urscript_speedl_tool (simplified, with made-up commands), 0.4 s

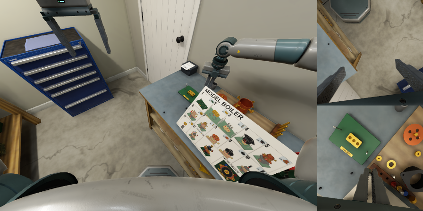R 308 489 496, 0 100 -1, 92 0 -39, 9. L -278 217 437, 0 100 0, -99 0 -16, 128. Base. Camera 659, 0 80 59, 100 0 0

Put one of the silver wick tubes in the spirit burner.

right: speedl(in_tool([0.127, -0.136, 0.134, 0.00, -0.01, -0.16]), a=5)
right: rq_move(243)
left: speedl(in_tool([0.000, 0.001, 0.000, 0.00, 0.00, 0.00]), a=5)
left: rq_move(0)
set_base([0.000, 0.000, 0.000])
